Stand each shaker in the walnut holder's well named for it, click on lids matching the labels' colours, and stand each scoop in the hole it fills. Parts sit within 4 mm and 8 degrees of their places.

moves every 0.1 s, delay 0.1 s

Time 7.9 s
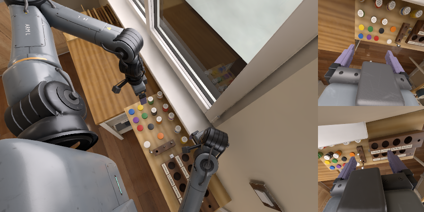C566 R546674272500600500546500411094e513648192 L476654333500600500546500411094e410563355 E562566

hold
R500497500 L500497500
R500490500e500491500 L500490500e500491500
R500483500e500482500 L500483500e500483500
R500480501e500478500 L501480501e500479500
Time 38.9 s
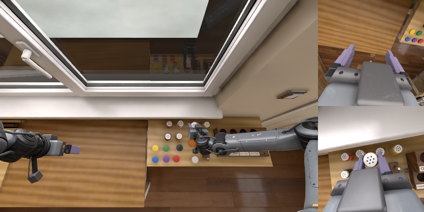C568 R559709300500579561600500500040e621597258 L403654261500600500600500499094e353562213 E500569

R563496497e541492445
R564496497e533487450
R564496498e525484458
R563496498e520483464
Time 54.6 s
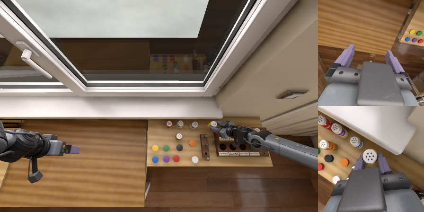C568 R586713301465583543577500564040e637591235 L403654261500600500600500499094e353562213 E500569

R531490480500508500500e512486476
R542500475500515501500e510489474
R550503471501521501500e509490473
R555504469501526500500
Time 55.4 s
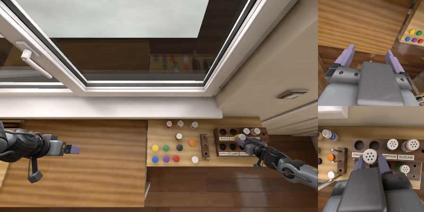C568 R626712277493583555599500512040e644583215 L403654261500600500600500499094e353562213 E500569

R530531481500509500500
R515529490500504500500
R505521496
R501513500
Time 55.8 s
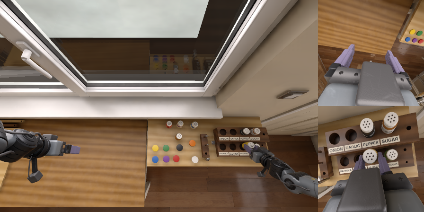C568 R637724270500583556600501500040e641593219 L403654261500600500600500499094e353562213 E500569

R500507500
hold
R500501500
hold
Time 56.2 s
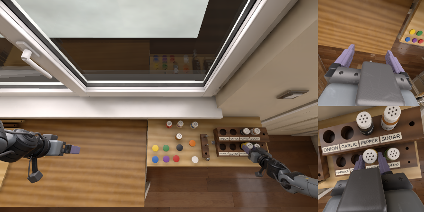C568 R637727270500583556600500500040e640594219 L403654261500600500600500499094e353562213 E500569

hold
R500509499501500500500e495510508
R500519499e491519510
R499520501
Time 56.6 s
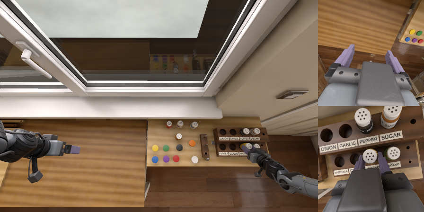C568 R637731270500583556600501500040e638599222 L403654261500600500600500499094e353562213 E500569

R500517500500500499512
R501510500
hold
R500501500
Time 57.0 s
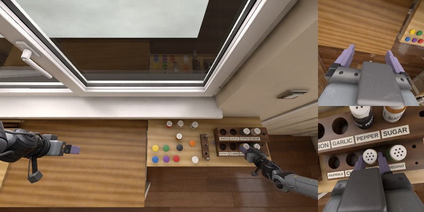C568 R637736270500583556600500500045e636603223 L403654261500600500600500499094e353562213 E500569

hold
hold
hold
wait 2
R500482500
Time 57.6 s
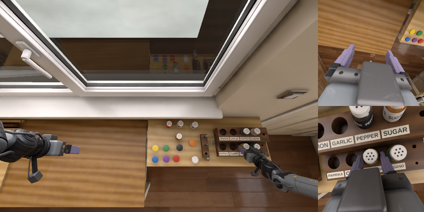C568 R637736270500583556600500500052e636603223 L403654261500600500600500499094e353562213 E500569

R496464502500500500505
R483459506
R463465512499500501500
R450477516497500501500
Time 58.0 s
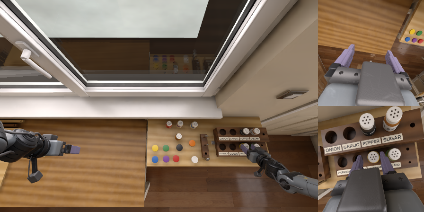C568 R631722272501583556600500500057e642589218 L403654261500600500600500499094e353562213 E500569

R445488517497500500500
R442495517496500500500e495507517
R442498517495500500500e492511523
R443498518495500500500e489515525
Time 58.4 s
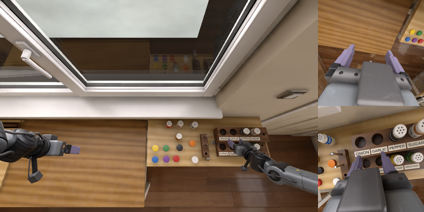C568 R607717279500586551600500499057e640591225 L403654261500600500600500499094e353562213 E500569

R442498516494500500500e487516527
R441498517494500500500e484517530
R442498518494500500500e480519532
R442498517495500500500e476520533
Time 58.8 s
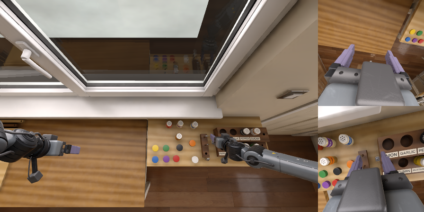C568 R581716287500590544600500499057e633599238 L403654261500600500600500499094e353562213 E500569

R443498517495500500500e471521534
R442498517495500500500e466523534
R443499517495500500500e462523532
R447503516496500500500e460523528
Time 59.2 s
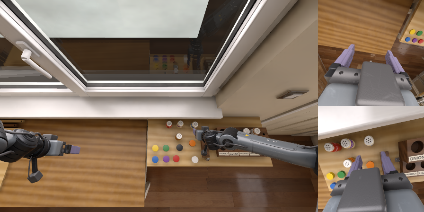C568 R555715295500593538600500500057e618609253 L403654261500600500600500499094e353562213 E500569

R453507514497500500500e461521522
R468511508e470516514
R483512504
R494510502
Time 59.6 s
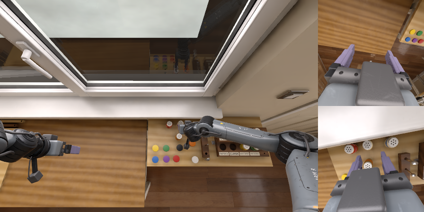C568 R538718300500594534600500500057e605617259 L402654261500600500600500499094e353562213 E500569

R498506501
R499503500
hold
hold
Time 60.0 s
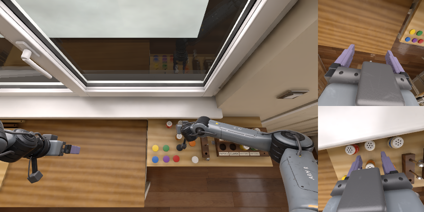C568 R537721301500594534600500500057e604617260 L403654261500600500600500499094e353562213 E500569

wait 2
R499509504510500500500e499499502
R499517508519500500500e494499505
R501521511518500500500e487503506
R501526518511500500500e480509505
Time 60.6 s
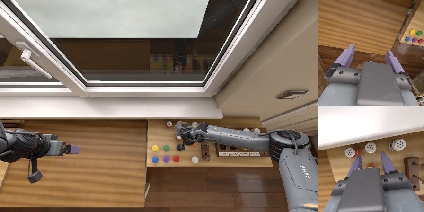C568 R536726303500587549600500500057e601618261 L403654261500600500600500499094e353562213 E500569

R500528520505500500500e478513503
R499526517e480512501
R500518511501500500472
R500507505
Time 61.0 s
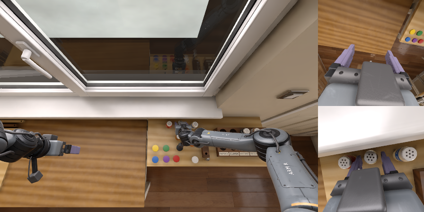C568 R537737311501583556600500499057e592623262 L403654261500600500600500499094e353562213 E500569

R501501501
hold
hold
hold
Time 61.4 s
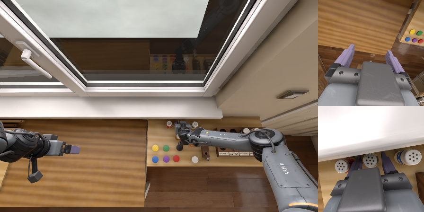C568 R537738311501583556600500499057e592623262 L403654261500600500600500499094e353562213 E500569

hold
hold
hold
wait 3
R500486492
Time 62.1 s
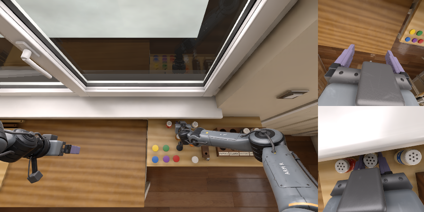C568 R537738311501583556600500499040e592623262 L403654261500600500600500499094e353562213 E500569

R500471483
R503464480e526481500
R507463481e527479500
R525468487e534475495
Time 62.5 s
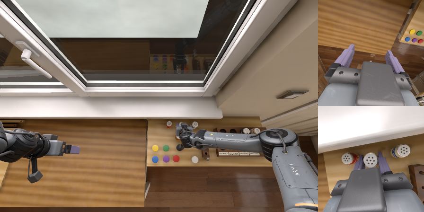C568 R537726304500583556600500499040e603616262 L403654261500600500600500499094e353562213 E500569

R546476493e540471490
R558484496e541470485
R561491496
R562494495e539478468
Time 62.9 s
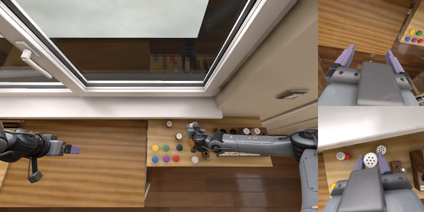C568 R558716301501583556600500499040e620603255 L403654261500600500600500499094e353562213 E500569

R563493495
R563494495500500500500e531480463
R562494495e527480463
R563494494e522479468
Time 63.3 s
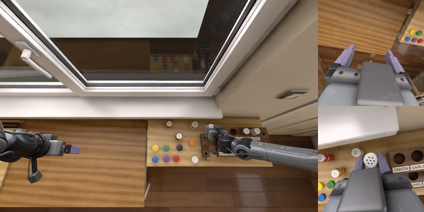C568 R586714298500583556600500499040e634595238 L403654261500600500600500499094e353562213 E500569

R562494495e517480474
R559499496e512484480
R553504496
R537508497
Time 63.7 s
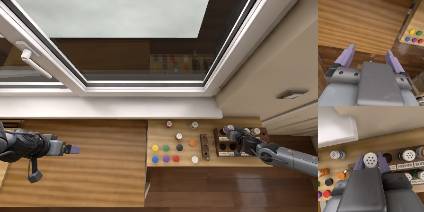C568 R609712296500583556600500500040e639588231 L403654261500600500600500499094e353562213 E500569

R521511498
R508510499
R503507500
hold
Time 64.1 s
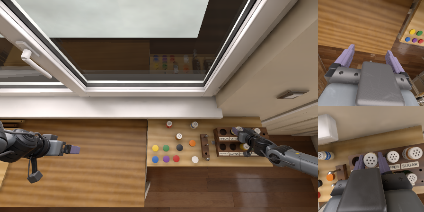C568 R621716295500583556600500499040e640589229 L403653261500600500600500499094e353562213 E500569

R500501500
hold
hold
R500509500501500500500
R500518501
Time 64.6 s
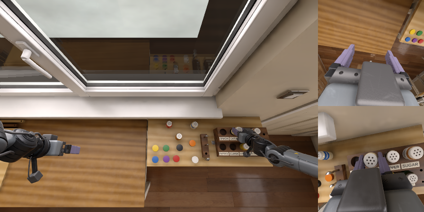C568 R621717295501583556600500499040e639591230 L403654261500600500600500499094e353562213 E500569

R499521500
R500517500501500500512
R500510500
R500503500500500500500
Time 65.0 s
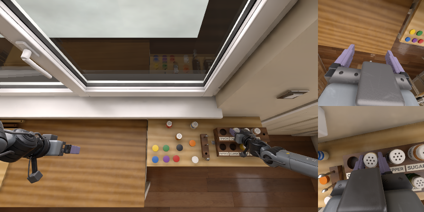C568 R621725295500582557600500500040e636597233 L403653261500600500600500499094e353562213 E500569

hold
hold
hold
hold
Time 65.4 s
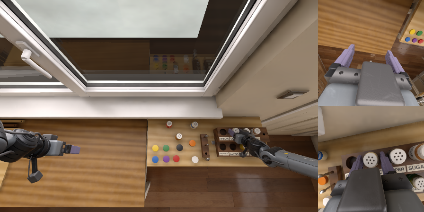C568 R621726295500582557600500500052e635597233 L403653261500600500600500499094e353562213 E500569

hold
hold
R499482500
R495466500499500500505e513474489
R482463499498500500500e512473489
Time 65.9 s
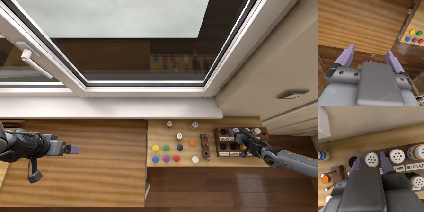C568 R620718295500583556600500499052e638591231 L403654261500600500600500499094e353562213 E500569

R463470498496500500500e507482494
R449484496493500500500e500493506
R444497496490500500500
R441504496487500500500
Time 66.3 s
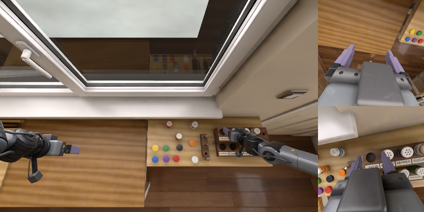C568 R600710294500588548600500499057e639588233 L403654261500600500600500499094e353562213 E500569

R441506495486500500500
R441507494485500500500e474516542
R441507493484500500500e467517546
R441506494484500500500e461519545
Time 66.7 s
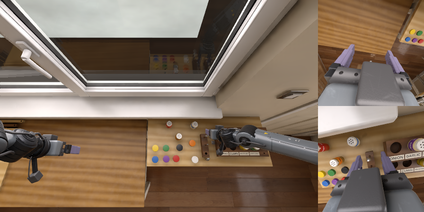C568 R574713291500596528600500500057e628595250 L403654261500600500600500499094e353562213 E500569

R441507494484500500500e455520543
R441507494486500500500e450521539
R442508494488500500500e449521532
R447511494490500500500e451520524
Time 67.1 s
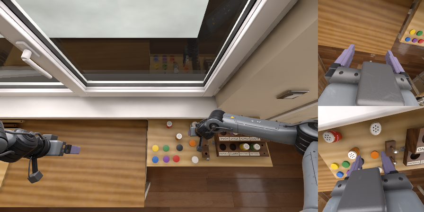C568 R548716289500600507600500500057e607604267 L403654261500600500600500499094e353562213 E500569

R454514496493500500500e456518517
R470515498496500500500
R485514498
R495510500
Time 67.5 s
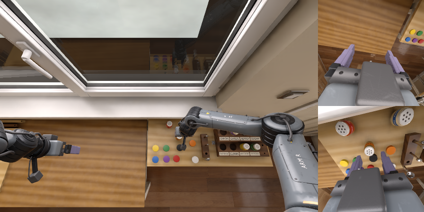C568 R534722287500600500600500500057e593611272 L403654261500600500600500499094e353562213 E500569

R498506500
hold
hold
hold
hold
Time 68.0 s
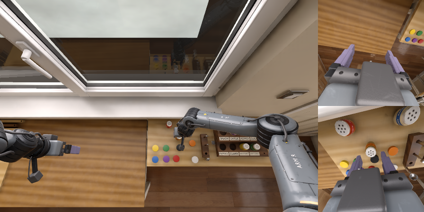C568 R533724287500600500600500500057e592612271 L403654261500600500600500499094e353562213 E500569

R500519500
R500536500
R499537499
R500529500e484512497
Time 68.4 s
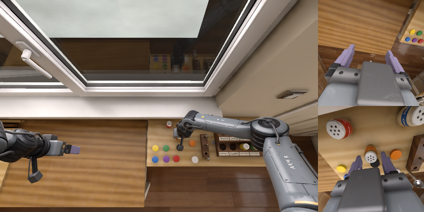C568 R533736287500600500600500500057e587618269 L403654261500600500600500499094e353562213 E500569

R500517500e490506499
R500505500500500500500
hold
R501499501500500500472
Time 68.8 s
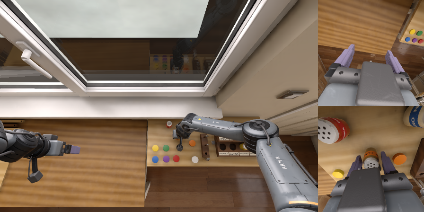C568 R533740287500600500600500500057e584619269 L403654261500600500600500499094e353562213 E500569

R500500500
hold
hold
hold
hold
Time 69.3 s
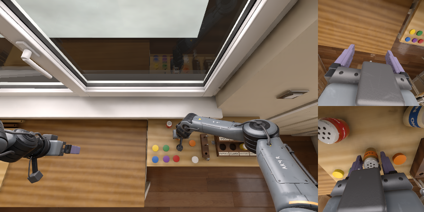C568 R533740287500600500600500500041e585619269 L403654261500600500600500499094e353562213 E500569

hold
hold
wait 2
R500481500
R501460500
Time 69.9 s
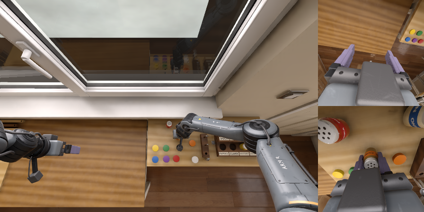C568 R533737287500600500600500500040e587618269 L402654261500600500600500499094e353562213 E500569

R505447502e525474509
R509444499e527471507
R527454495e537472497
R546468492e547474486
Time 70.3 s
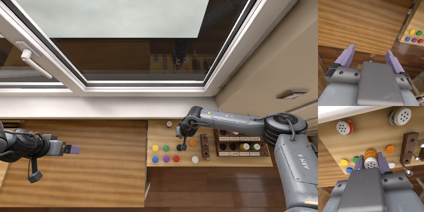C568 R538715287500600500600500500040e600606271 L402654261500600500600500499094e353562213 E500569

R559483488e550478477
R562494488e547480471
R562498488e543481467
R562499488e539481465
